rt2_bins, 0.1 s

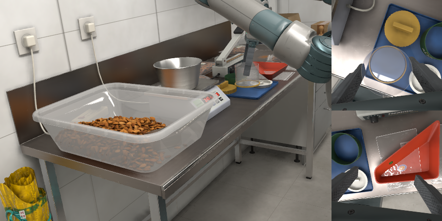R 662 -232 169, 0 0 -100, 0 -100 0, 128. L 546 10 111, 15 15 -98, 70 -71 0, 99. Base. Camera -496 1209 508, 76 -56 -33, -61 -78 -10

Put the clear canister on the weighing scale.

0 128 128 128 128 128 128 0 130 140 141 128 128 128 78 128 128 128
